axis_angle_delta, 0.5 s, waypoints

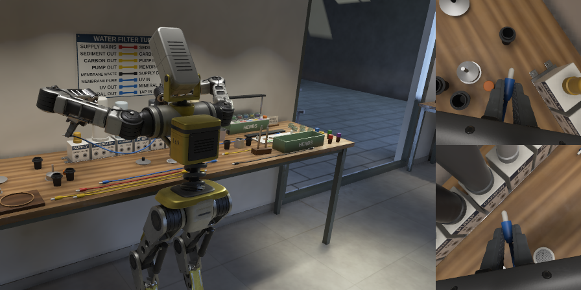R 473 -157 182, 41 -28 -87, -56 -83 0, 13. L 493 314 182, 35 36 -87, 71 -70 -1, 13. Base. Camera -1235 820 727, 74 -59 -31, -61 -79 7

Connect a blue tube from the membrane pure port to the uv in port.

right position: 3.7 -8.9 -0.9; rotation: 0.00 0.00 1.00 22.5; gripper: 0.0
left position: 3.1 -18.2 -0.9; rotation: -0.02 0.00 -1.00 34.1; gripper: 0.7
base: 0.0 0.0 0.0
